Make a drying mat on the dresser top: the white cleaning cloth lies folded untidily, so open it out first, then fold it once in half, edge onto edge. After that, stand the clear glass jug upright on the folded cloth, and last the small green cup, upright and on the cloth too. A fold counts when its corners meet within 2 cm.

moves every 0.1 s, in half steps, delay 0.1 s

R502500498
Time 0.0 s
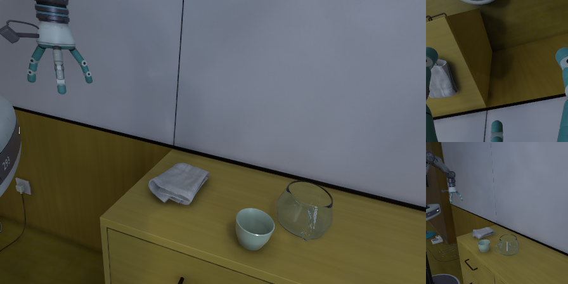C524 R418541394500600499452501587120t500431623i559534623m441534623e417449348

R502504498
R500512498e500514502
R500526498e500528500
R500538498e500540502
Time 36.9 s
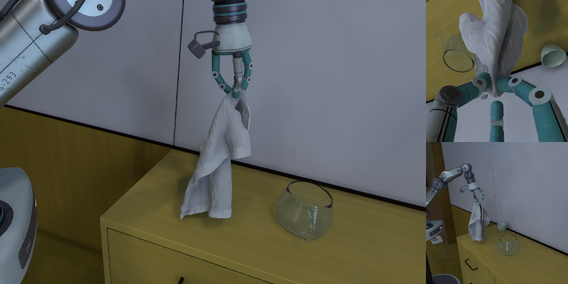C524 R516530375521597513475493597020t500487625i506504622m474515623e459497340

hold
hold
R501498494
hold
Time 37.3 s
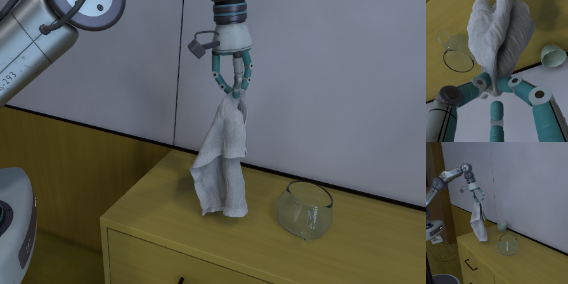C524 R516530375521597512475493597020t500487625i506504622m474515623e459497340

hold
R498500498
hold
hold
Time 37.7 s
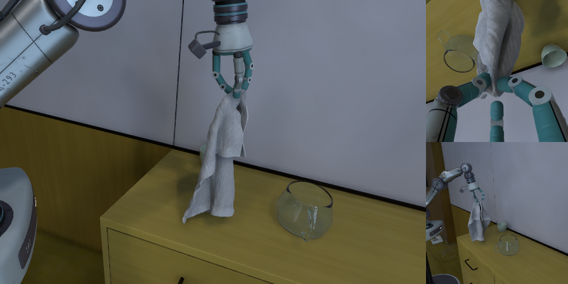C524 R516530375521597512475493597020t500487625i506504622m474515623e459497340

hold
hold
hold
hold
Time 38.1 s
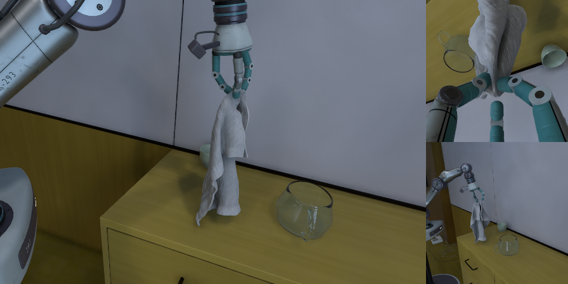C524 R516530375521597512475493597020t500487625i506504622m474515623e459497340

hold
hold
hold
hold
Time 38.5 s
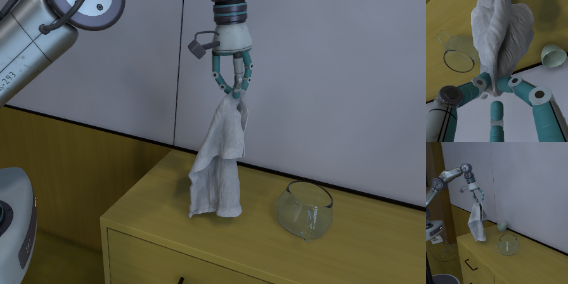C524 R516530375521597512475493597020t500487625i506504622m474515623e459497340

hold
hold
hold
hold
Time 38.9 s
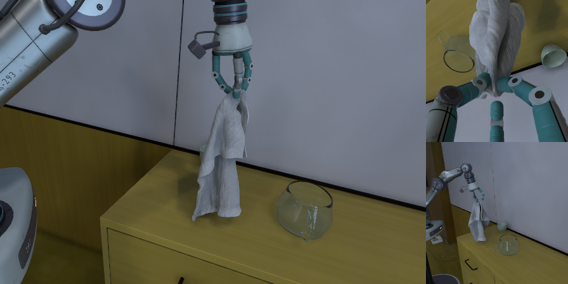C524 R516530375521597512475493597020t500487625i506504622m474515623e459497340

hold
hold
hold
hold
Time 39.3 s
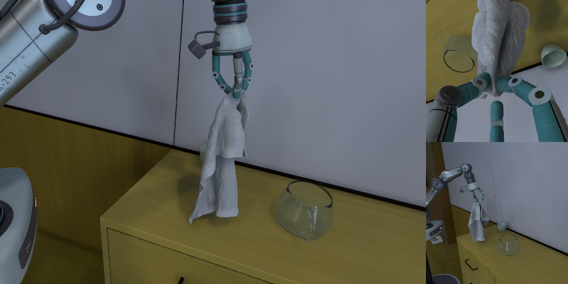C524 R516530375521597512475493597020t500487625i506504622m474515623e459497340

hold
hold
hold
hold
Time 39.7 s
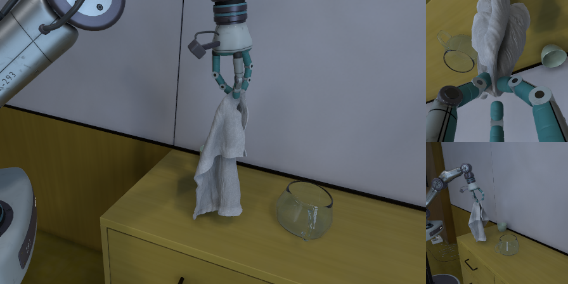C524 R516530375521597512475493597020t500487625i506504622m474515623e459497340

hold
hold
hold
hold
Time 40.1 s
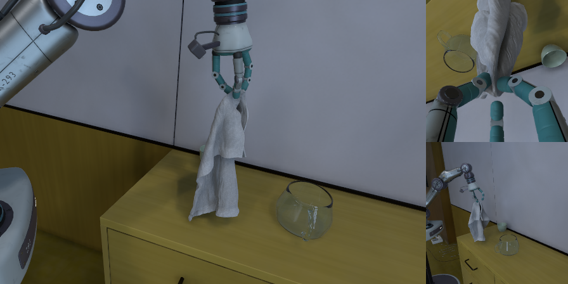C524 R516530375521597512475493597020t500487625i506504622m474515623e459497340

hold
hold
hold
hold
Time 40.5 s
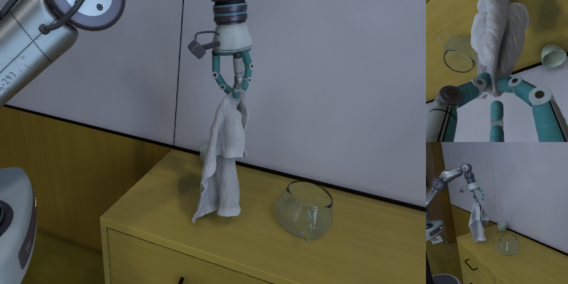C524 R516530375521597512475493597020t500487625i506504622m474515623e459497340

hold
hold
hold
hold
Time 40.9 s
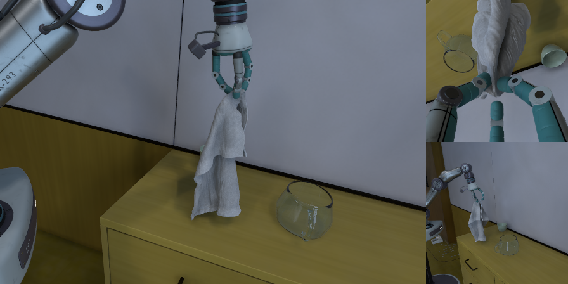C524 R516530375521597512475493597020t500487625i506504622m474515623e459497340

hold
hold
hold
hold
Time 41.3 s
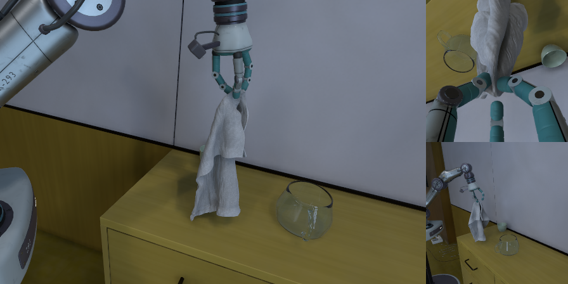C524 R516530375521597512475493597020t500487625i506504622m474515623e459497340

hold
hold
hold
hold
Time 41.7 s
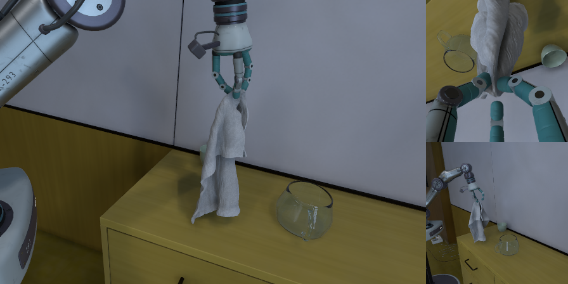C524 R516530375521597512475493597020t500487625i506504622m474515623e459497340

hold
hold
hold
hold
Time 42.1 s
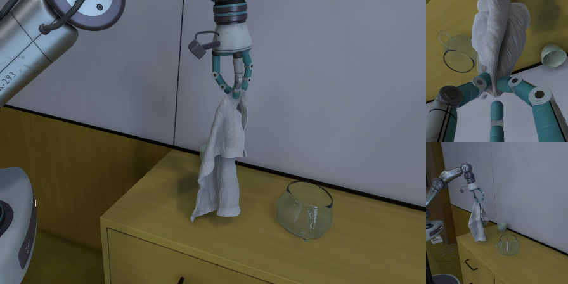C524 R516530375521597512475493597020t500487625i506504622m474515623e459497340

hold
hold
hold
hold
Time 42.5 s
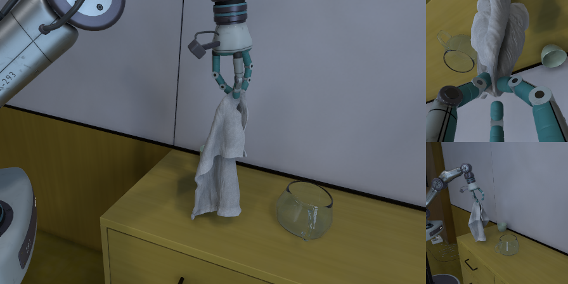C524 R516530375521597512475493597020t500487625i506504622m474515623e459497340

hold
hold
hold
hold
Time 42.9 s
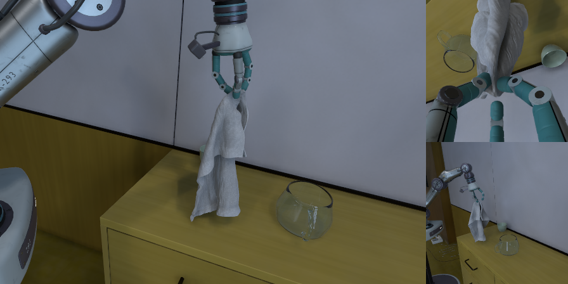C524 R516530375521597512475493597020t500487625i506504622m474515623e459497340

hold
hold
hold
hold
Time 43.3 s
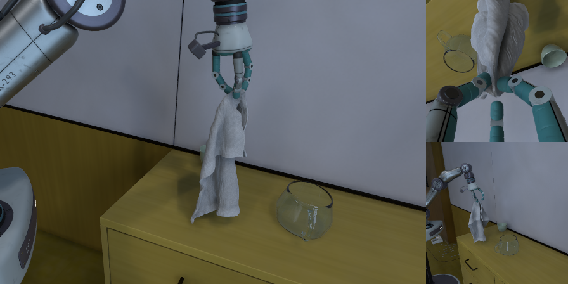C524 R516530375521597512475493597020t500487625i506504622m474515623e459497340

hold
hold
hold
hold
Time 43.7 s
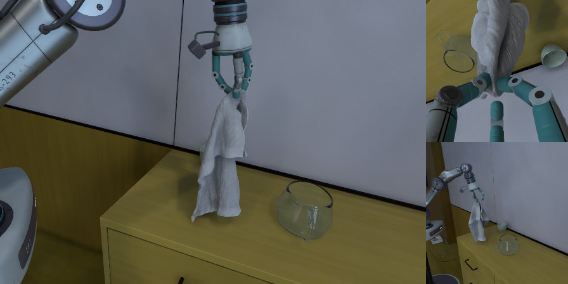C524 R516530375521597512475493597020t500487625i506504622m474515623e459497340

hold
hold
R519492488504502493500
R539488480507502485500
R544492477506500483500
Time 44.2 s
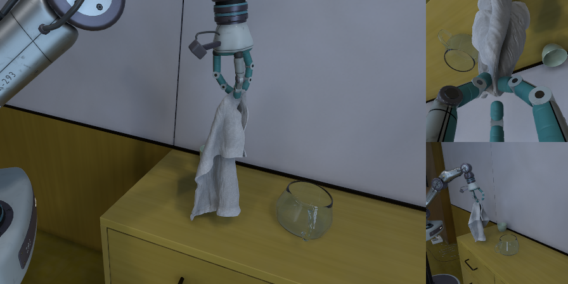C524 R518529374523596513476492597020t500487625i506504622m474515623e459497340

R533500481505500487500
R492518498500500500500
R449534515497500514500
R429542525494500517500
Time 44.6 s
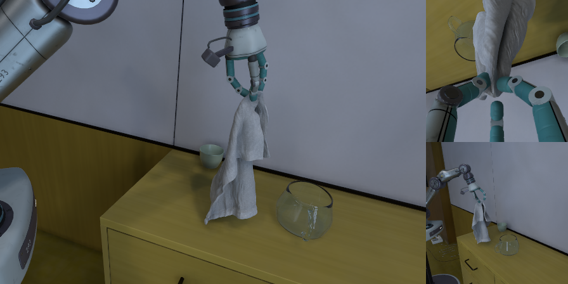C524 R523530372529594516475491597020t500487625i506503621m474515623e458495337

R426546527494500517500
R429552525495500515500
R431554524495500513500
R432556522496500509500
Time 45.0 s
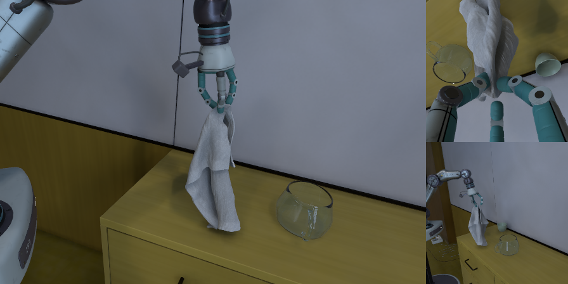C524 R508541378518598512476492597020t500487625i506504622m474515623e450490338

R432556522498498508500
R434556522496498507500
R434558522496500507500
R436560523496500507500
